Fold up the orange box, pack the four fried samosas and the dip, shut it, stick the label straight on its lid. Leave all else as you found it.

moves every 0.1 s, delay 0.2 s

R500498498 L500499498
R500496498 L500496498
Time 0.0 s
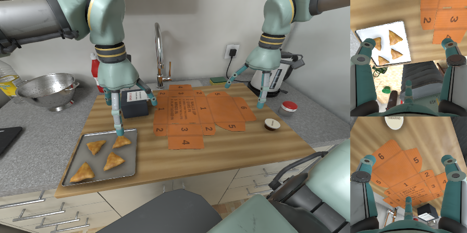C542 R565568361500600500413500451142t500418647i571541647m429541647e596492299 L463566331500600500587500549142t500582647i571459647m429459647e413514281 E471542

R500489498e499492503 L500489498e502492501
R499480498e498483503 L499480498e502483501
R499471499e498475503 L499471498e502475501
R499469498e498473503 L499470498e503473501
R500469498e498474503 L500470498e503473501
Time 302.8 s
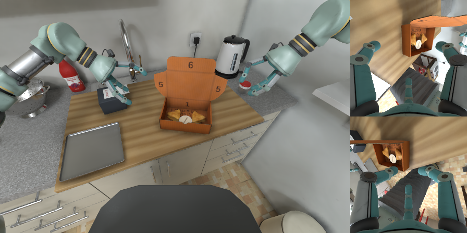C547 R564573355450587508567544440049t500466647i527516647m472516647e622528286 L456580364567574507566437540124t500569647i561464647m439465647e382557302 E500547

Rt500502500i499499500m502499500 L504494508502499503500t500495500i491505500m510506500
Rt500509497i490494496m510494496 L504494508502499503500t500494500i491505500m510506500
Rt500499501i503502501m497502501 L504495508502499503500t500493500i490505500m510506500
L505494507502499503500t500492500i490506500m510506500
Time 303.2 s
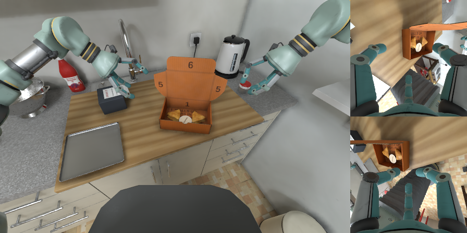C547 R564573355450587508567544440037t500472646i522513645m478513645e622528286 L458578367564576509568438540104t500563647i551471647m450471647e384555305 E500547

Rm495503502 L505494507501499503500t500492500i490506500m510506500
L505495507501499503500t500491500i490506500m511506500
L505496508501499503500t500492500i490506500m511506500
R499499499 L506496508502499503500t500490500i489506500m511506500
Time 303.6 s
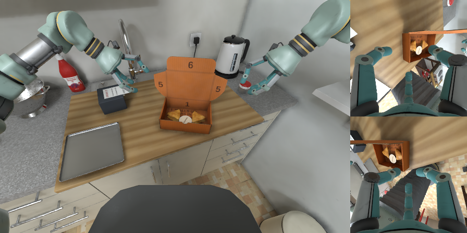C547 R564573355450587508567544440040t500471646i524514646m476514646e622528286 L460577370561579511570440539080t500554647i540477647m461478647e387552307 E500547

R496499503 L506496507502499503500t500488500i491505500m505503500
R493500507 L506496507502499503500t500488500i495503500m504502500
R490500511500500501500 L506497507502499503500t500487500i497502500
R490500512 L506498507501499503500t500497499i494504498m506504498
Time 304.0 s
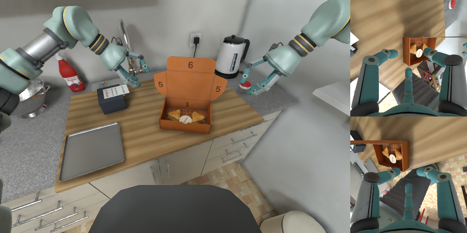C547 R563573356450586508567544440041t500471647i525515646m475514646e622528287 L462576374558581513572442539055t500542647i529483647m473484647e391550310 E500547

R490500512 L507498507501499503500t500489496i483510493m516510493
R491500511500501501500 L506498507501499503500t500496499i496502499m504502499
R491501512 L507498506t500488497i490506496m510505496
R492501512 L507499506t500502502i509495503m491494503
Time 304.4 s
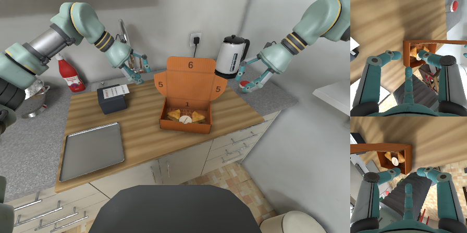C547 R560574360450586507566544439041t500471647i525515646m475514646e618528291 L464575377554583515573445539037t500532646i521488645m479488645e394548312 E500547

R492501512500500501500 L507499507t500503502m492495503
R493501512 L507500507
R493501513 L507500506
R494501513 L507500506
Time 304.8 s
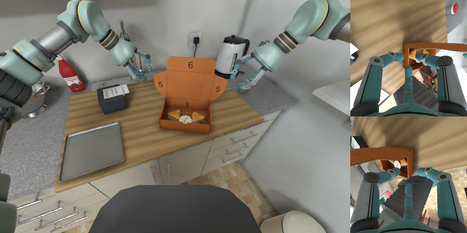C547 R557575365449586508565545439041t500471647i525515646m475514646e615529295 L467575380553583516574446539033t500527646i521488645m479488645e398547314 E500547

R494501513 L507500506
R495501512 L507500505
R496500508 L504500503
hold
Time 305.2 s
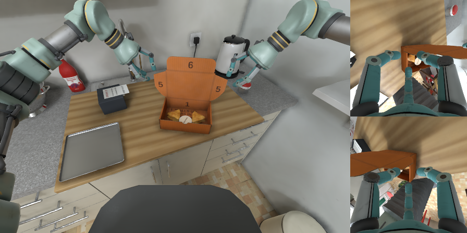C547 R555576370448585507565545439041t500471647i525515646m475514646e611529299 L470576383553583516574446539041t500529647i525486646m475485647e402546316 E500547

hold
hold
hold
hold
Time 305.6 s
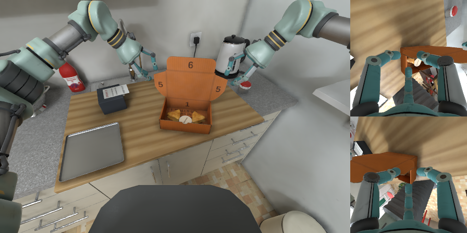C547 R554576373448585507565545439041t500471647i525515646m475514646e609529301 L471576384553583516574446539041t500529647i525486646m475485647e403546317 E500547

hold
R498499499 L499499498
hold
hold
R499498498
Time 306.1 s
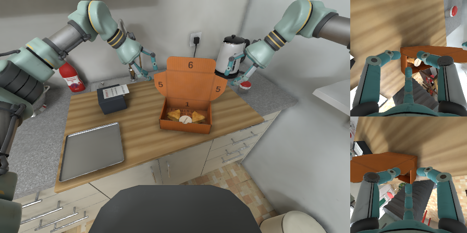C547 R554576373448585508565545439041t500471647i525515646m475514646e608529301 L471576384553583516574446539041t500529647i525486646m475485647e403546317 E500547

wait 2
R493502499t500505500i497498500m503498500 L505502498t500495500i497502501m504503500
R487505500500501501500 L511505498500499500500
R483507500t500505500i497498500m503498500e491502508 L515507498t500494500i496502500m505503500
R483507501t500505500i497498500m503498500 L515507498t500495500i495503500m505503500
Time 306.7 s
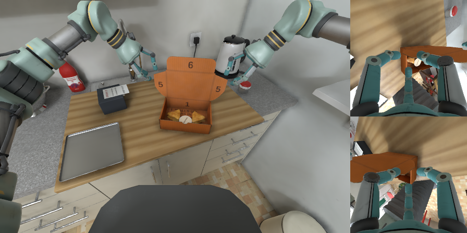C547 R554576373448585508565545439041t500472647i524514646m476514646e608529301 L471576384553583516574445539040t500528647i525486646m476486647e403547317 E500547

R485505500t500505500i497498500m503498500 L513505498500499500500t500495500i495503500m505503500
R488504500t500505500i497498500m503498500 L510504497t500495500i495503500m505503500
Rt500505500i497498500m504498500 L505502498t500495500i495503500m505503500
Rt500505500i497498500m504498500 Lt500495500i495503500m505503500
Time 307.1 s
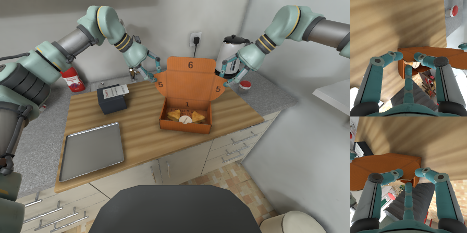C547 R548579374448585508564545438030t500479647i521512646m480512646e606530303 L476579384552584517574446540027t500521647i519489647m481489647e406548318 E500547

Rt500505500i497498500m504498500 Lt500495500i495503500m505503500
Rt500505500i496498500m504498500 Lt500495500i495503500m505503500
Rt500505500i496498500m504498500 Lt500495500i495503500m505503500
Rt500505500i496498500m504498500 Lt500494500i494503500m505503500
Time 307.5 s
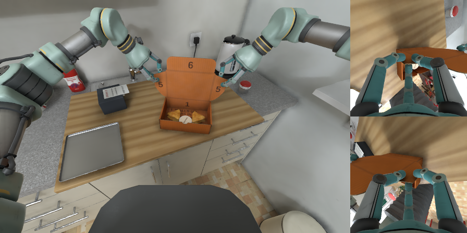C547 R546580374448585508564545438020t500485647i517510646m484510646e606530304 L478580384552584517574446541014t500515647i514492647m487493647e406549318 E500547

Rt500505500i496498500m504498500 Lt500494499i494503499m505503499
Rt500505500i496498500m504497500 Lt500499499i494503499m501501499
Rt500505500i496498500m504497500 Lt500497498i495502497m506503497
Rt500504500i496498500m504497500 Lt500492496i490505494m512507493
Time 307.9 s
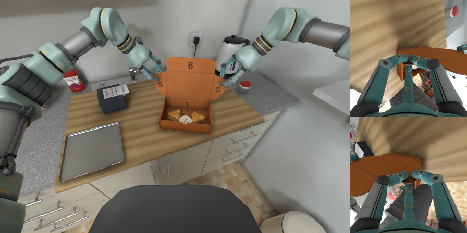C547 R546580374448585508564546438010t500490647i513508646m488507646e606530304 L478580384552583517573446541004t500510647i509495648m491495648e406549318 E500547

Rt500500499i496497500m500500499 Lt500487493i485508489m518510488
R499499498t500499499i496497500m499500499 Lt500487493i484508489m519511487
Ri496497500
Ri495497500 Li485507491m517511489
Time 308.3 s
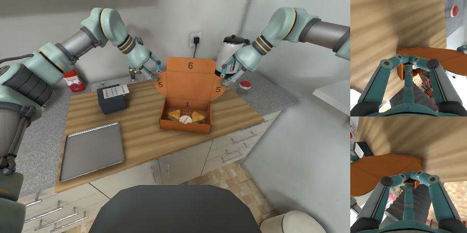C547 R546580374447585508564546438003t500493648i509505647m490506647e606530304 L478580383552584517574446541001t500508646i507497646m491495647e406549318 E500547

Rt500506497i495497496m506497497
R499499497499502500500t500508497i493496495m509495496 L499498498499498499500
R499499495494510501500 L499499495494490497500
R498500491489520502500t500508497i492495495m509495496 L499500491489481496500
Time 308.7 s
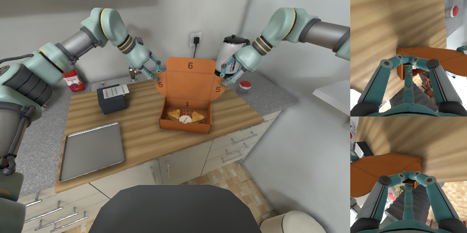C547 R546580374448585508564546438003t500492647i506503647m489506646e606530304 L478580383552584517574446541000t500507646i506497646m492495647e406549318 E500547

R496501487485529503500t500508495i490494493m510494494 L499501486484473494500e494511498
R495501483483534503500t500509495i489494493m510493494 L500501483482469493500i485505490m518511488
R492502481481538504500t500510495i488494493m511492494 L502502480480467492500
R489502480479540504500t500510495i486494492m512492493 L504502478479466492500i484504490m517512488
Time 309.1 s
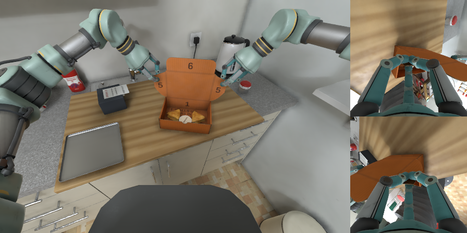C547 R546580372447585509549539422000t500494647i507503646m491506646e608530302 L478580381553583517561449560000t500507646i507498646m492495647e404551317 E500547

R486502480478543506500t500512494i485493491m513491492 L507502477478464491500
R483503480478545506500t500513493i483493489m515489490e504491494 L510503477477463490500i484507490m516513488
R482504481479545507500m515488489e501486494 L512504478477461490500e501520498
R480505482481544508500e498484496 L513505479477461489500e503522499
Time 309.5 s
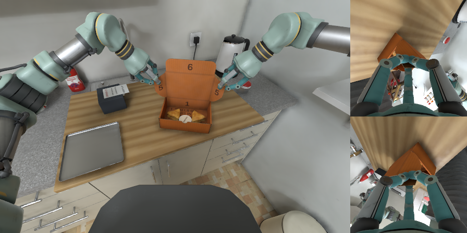C547 R542580366449585514502518402001t500494646i508502646m491507646e612528298 L479581374553583519524464590000t500507645i507498646m493495647e400555316 E500547

R481507484486539508500 L513507481480465489500
R482507486491532507500 L512508483485472490500
R487505491495520505500m517488489 L509506488491482493500m519511487
R492503495 Lm519512487
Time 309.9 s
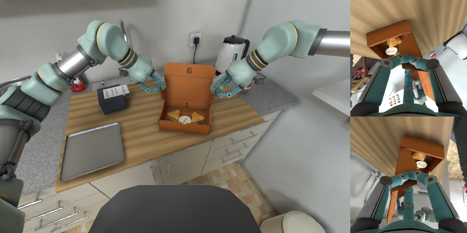C547 R537583360451584523449494414001t500494646i507502646m490508647e613523295 L483583368554581523475490596001t500507646i507499645m491494648e399562315 E500547

Rm518487488
Ri485491490 L503500499
hold
hold
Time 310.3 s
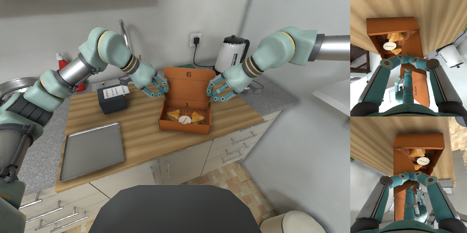C547 R534584358453584528435488425001t500495646i506504646m489509648e613521294 L485585365554580526458499591001t500507645i506498645m491493648e399566314 E500547

hold
R498504495504500499500 L501504494502502499500
R497508490508500498500 L501508490505503498500
R497514485514500497500 L499514485510504498500
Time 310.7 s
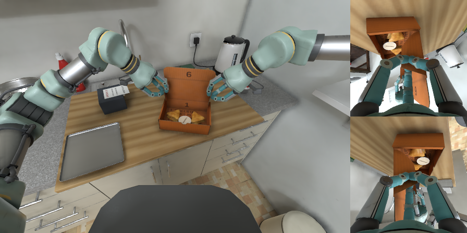C547 R534584358453584528435488425001t500495646i506504646m489509648e613521294 L485585365554580526458499591001t500507645i506498645m490493649e399566314 E500547

R497517482518498496500 L499517483513504498500
R497520482520496495500e508512497 L498521482516505499500
R497522483520495495500e511525500 L498522483519505500500
R497523485519494495500e511533503 L498523485521506500500
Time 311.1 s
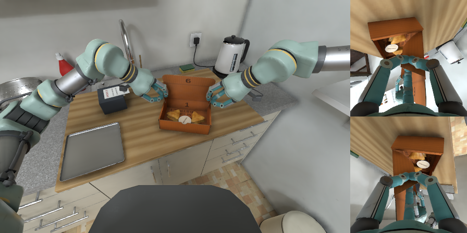C547 R534588354456580541434502425001t500495646i506504646m490509648e615520292 L484588361556576533461490591001t500507645i506498645m490493649e395571310 E500547

R498522487518493494500e509536504 L498523487522507501500
R499519490516493494500e508536503 L498520490520507502500
R499516493513494495500e507533502 L499517492516506502500
R500507497508496496500e505523501 L500508495509505502500
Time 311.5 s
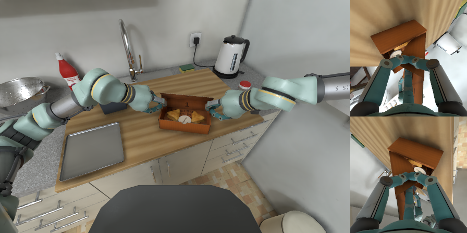C547 R533596349459572556440525424001t500495646i506504646m489509648e619530291 L483596356558566547465468588001t500507645i506498645m490493649e388581302 E500547

R500499500503497497500e501510501 L501500498503504502500
R501491502498497499500 L501491501497503502500
R501487504494498500500 L502488503493503502500
R500488504 L502489502493502502500
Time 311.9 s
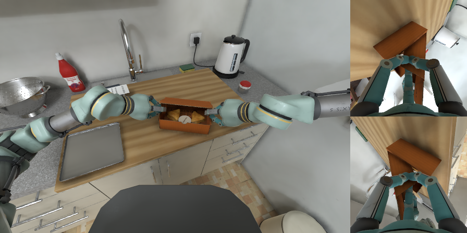C547 R533599347459567562445536424001t500495646i505504646m489508648e621538291 L482600355559560553471455584001t500507645i505498645m490493649e385585298 E500547

L502493501
hold
R499498500500499500500
hold
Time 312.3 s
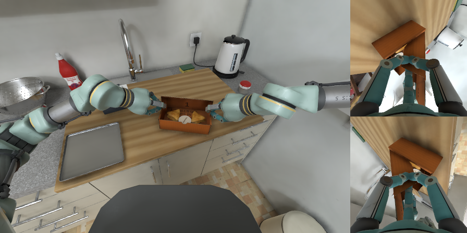C547 R533596348459571557446532422001t500495646i505504646m488507648e621534290 L482596356559565548472460588001t500507645i505498645m489494649e387580301 E500547

hold
Rt500512493 L500499499
R500498500t500507495i491493493m515491491 Lt500493496i491505494m516509489
Rt500497498i501499498m505497495 L499499499t500502500i501499499m505503495
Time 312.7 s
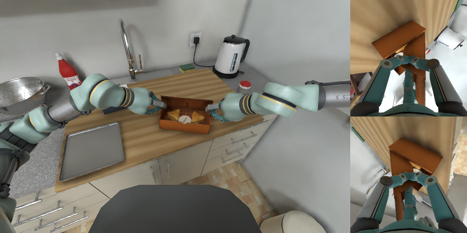C547 R533596348459571557446531422001t500495646i505504646m488507648e621534290 L482596356559565548472461588001t500507645i505498645m489494649e387580301 E500547

R501498500t500489500i509504501m498501498 L498499499t500509501i509494501m497498497
R501499500t500489501i509505501m497503499 Lt500510501i509494501m496497498
R501499499t500489502i508505502m497504500 Lt500510502i508494502m496496499
Rt500496501i505504502 L499499499t500504501i505496502
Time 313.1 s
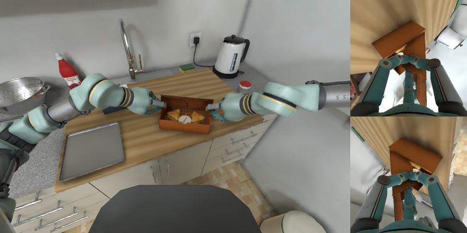C547 R534596348458571557446531422005t500491645i508504645m488506647e621534290 L482596356559565548473460588004t500509645i508497645m488494647e386580301 E500547

Ri502502500m499500500 Li502498501m499499500
Rt500501500
hold
hold
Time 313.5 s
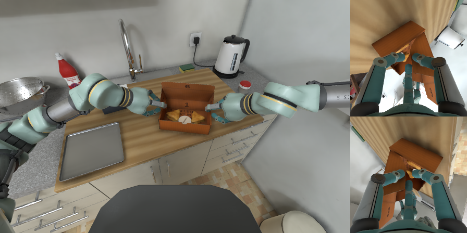C547 R534596348458571557447532422020t500482647i515509647m485509646e621534290 L482596356559565547473460588020t500518647i515491647m484491646e386580301 E500547

L498500500507508505500
L497500501513514510500
L499492504510512509500
L502484507503505505500
L504482507495500501500
